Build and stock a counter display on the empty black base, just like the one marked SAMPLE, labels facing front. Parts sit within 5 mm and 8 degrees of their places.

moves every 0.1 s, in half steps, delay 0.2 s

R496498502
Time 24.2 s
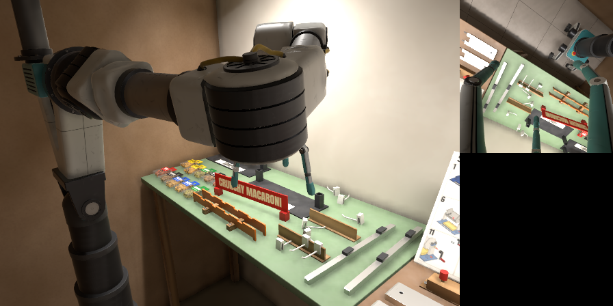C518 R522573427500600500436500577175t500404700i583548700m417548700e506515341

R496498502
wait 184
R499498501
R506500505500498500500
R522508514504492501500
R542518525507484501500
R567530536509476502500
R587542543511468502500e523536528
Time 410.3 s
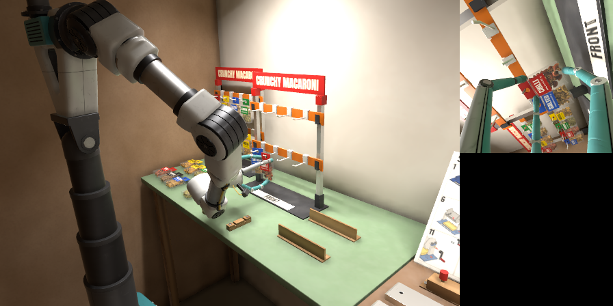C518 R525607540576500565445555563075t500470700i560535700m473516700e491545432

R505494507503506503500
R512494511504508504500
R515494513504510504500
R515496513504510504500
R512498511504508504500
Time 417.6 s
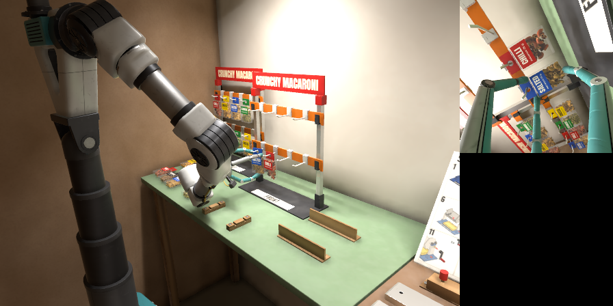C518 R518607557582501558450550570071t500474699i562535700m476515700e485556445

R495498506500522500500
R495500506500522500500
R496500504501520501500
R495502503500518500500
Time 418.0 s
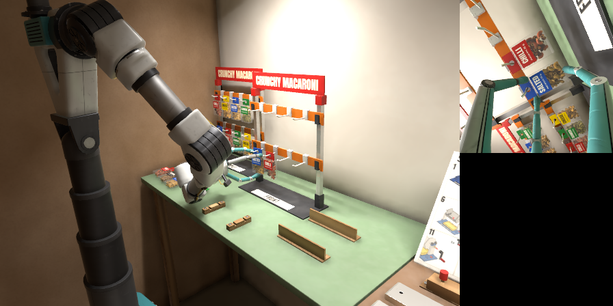C518 R518607557588500547459550576071t500474699i562535700m476515700e481561450

R496502502
hold
hold
hold
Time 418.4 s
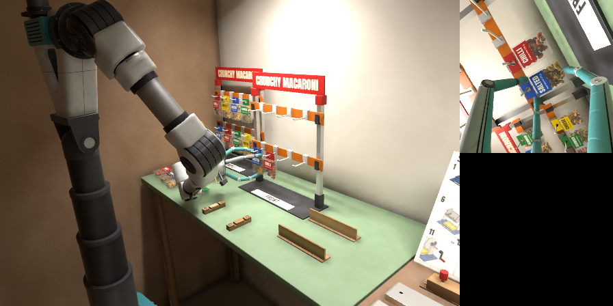C518 R518607557592500540466550580071t500474699i562535700m476515700e477564454

Rt500494500i504502500m494503500
Ri505503499
Rt500494500i506503499m494504500
Rt500493500i503502500m494506500
Rt500493500i500500501m495505500
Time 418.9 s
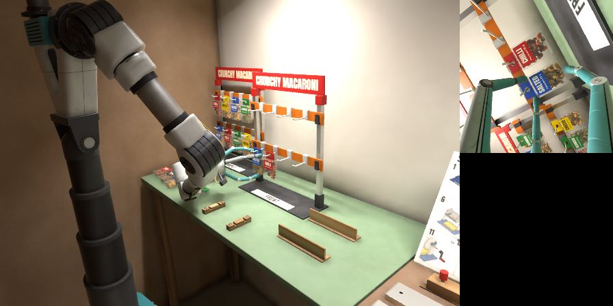C518 R518607557592500539466550580079t500469699i565537700m472516700e477565454

Rt500494500m498501500
Rt500499500i498499500m501498500
hold
Ri499500499
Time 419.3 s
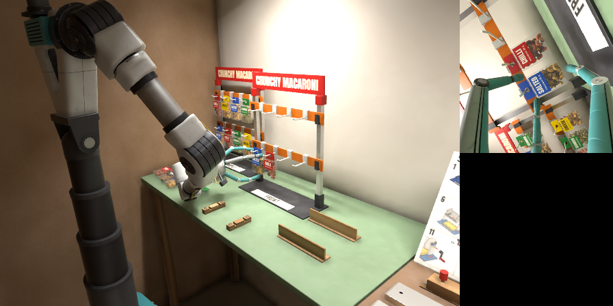C518 R518607557592501539466550580092t500461699i567538700m466522700e477565454

Rt500501500m500499500
hold
hold
R480498490
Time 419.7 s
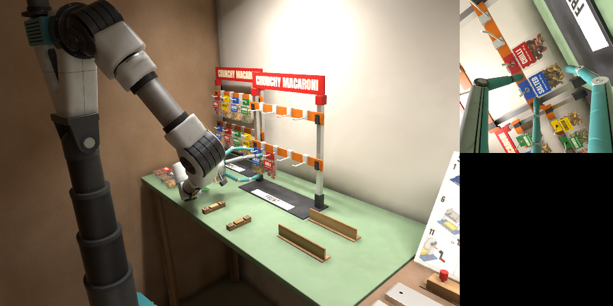C518 R518607557592501539466550580089t500462699i566538699m467519700e477565454

R462498479
R446494470
R440490468500500500500e490504478
R433488470497500506500e490502478
R428486476495500512500
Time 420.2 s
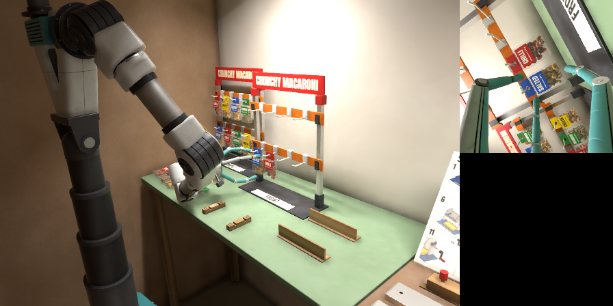C518 R514607555592501539466550579089t500462699i566538699m467519700e476565452

R421482486487500521500
R414482501480500531500
R403480513474500541500
R394480526469498553500e477518514
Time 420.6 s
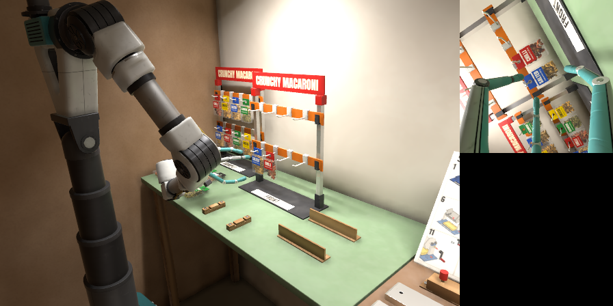C518 R504606550592507539463550578089t500462699i566538699m467519700e474566449

R393482539466496559500
R398486551464496562500
R406492569464494564500
R417498584464492564500
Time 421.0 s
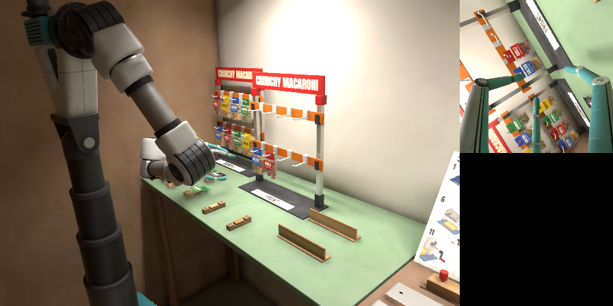C518 R488605553586536536449550570089t500462699i566538699m467519700e470569450

R429504595463490566500
R439508601463490566500
R451514609465490566500e478496630
R463518614467490567500
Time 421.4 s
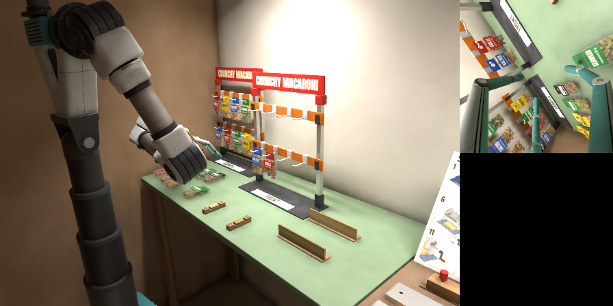C518 R474608564567569528431543559089t500462699i566538699m467519700e463573464

R478522620468490568500
R493526625468490568500
R504528622471490565500
R511528614475490561500
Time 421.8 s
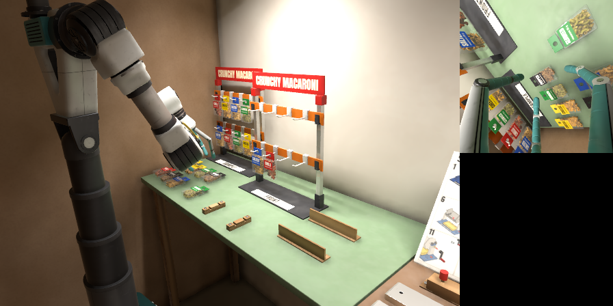C518 R466613581537592515416526548089t500462699i566538699m467519700e460571486

R511522593481492548500
R509516567488494535500
R504508538494496522500
hold
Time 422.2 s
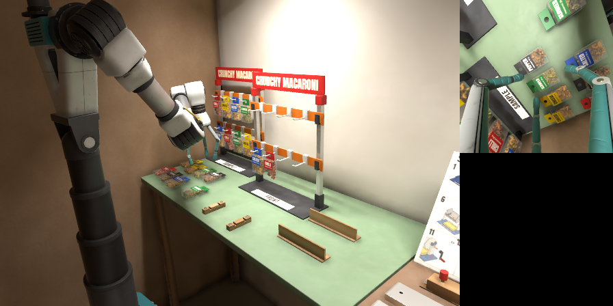C518 R466618598504600500409504541089t500462699i566538699m467519700e460562508

hold
hold
hold
hold
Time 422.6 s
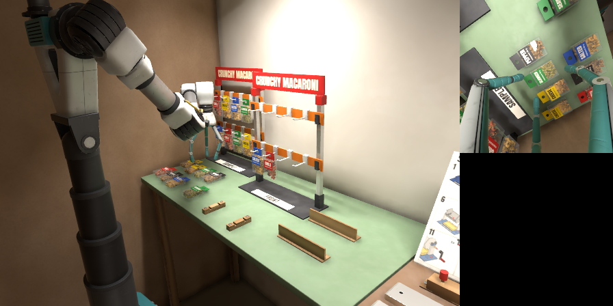C518 R466619603495600497408496540089t500462699i566538699m467519700e460558514

R496516502
R495536503499500499500
R492554503
R490562505
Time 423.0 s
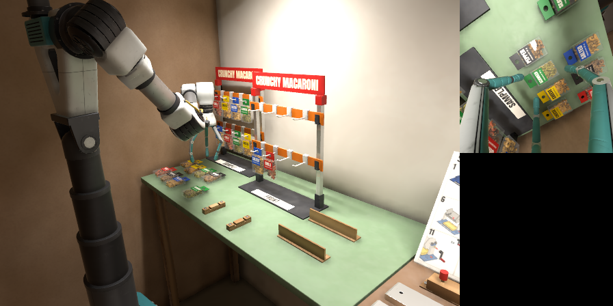C518 R466621603495600498408496540089t500462699i566538699m467519700e460558514

R492562503
R493558502501500499500
R494550500
R496540499
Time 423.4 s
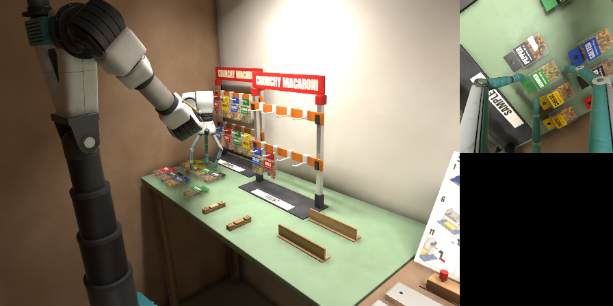C518 R465630604495600497408497540089t500462699i566538699m467519700e458558515

R496524499
hold
hold
hold
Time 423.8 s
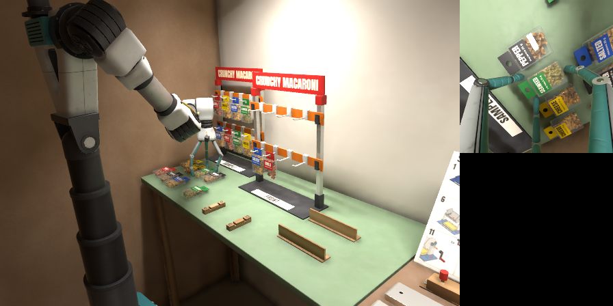C518 R465636604495600497408497540089t500462699i566538699m467519700e456559515

hold
Rt500506500i493496501m506497500
hold
Rt500506500i494496501m506496500
Rt500506500i495497500m506496500
